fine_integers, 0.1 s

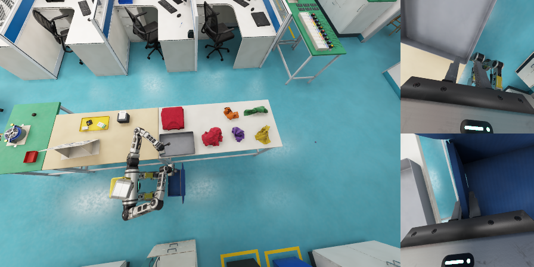R 455 114 166, 50 -2 -86, -4 -100 0, 9. L 326 330 203, 0 0 -100, 17 -99 0, 32. Base. Camera 628 -35 1682, 7 34 -94, 99 -9 4
45452,11362,16571,30224,-659,8143,927,32553,32956,20274,-31291,-2641,27,3223,0,0,0

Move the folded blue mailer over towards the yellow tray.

45439,11359,16596,30180,-647,8148,688,32540,32959,20280,-31297,-2641,11,3223,0,-1,-358
